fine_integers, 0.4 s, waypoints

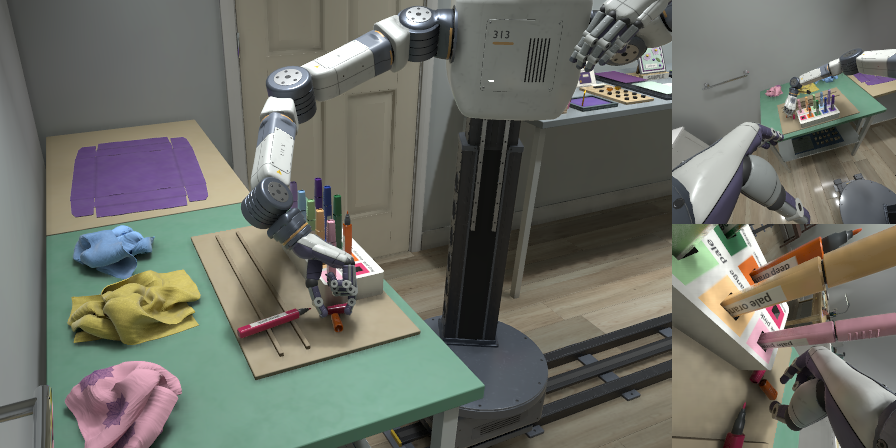R 623 -363 845, 51 14 -85, -27 96 0, 16, tips 15 25 124, 15 69 126, 6 43 74, -10 40 66, -22 39 60. L 401 79 1254, -31 -16 -94, -60 80 6, 96, tips 15 12 123, 21 -106 124, 4 -106 125, -13 -107 122, -28 -104 102. Base. Camera 1503 -284 1456, -89 -8 -45, -9 100 0
62331,-36295,84519,-3537,25635,1022,1603,1529,2487,12424,1536,6869,12554,610,4312,7425,-1003,4024,6578,-2172,3918,5956,40083,7934,125355,9005,-26414,808,9600,1503,1197,12309,2110,-10565,12424,401,-10618,12530,-1255,-10691,12154,-2814,-10436,10223,0,0,0

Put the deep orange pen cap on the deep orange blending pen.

62408,-36374,82598,-3521,25580,976,715,1534,3105,12425,1542,6067,12564,605,4325,7449,-1007,4015,6578,-2149,3921,5961,40094,7924,125355,9032,-26453,799,9600,1501,1197,12309,2110,-10565,12424,401,-10618,12530,-1255,-10691,12154,-2815,-10436,10223,-3,-2,-4
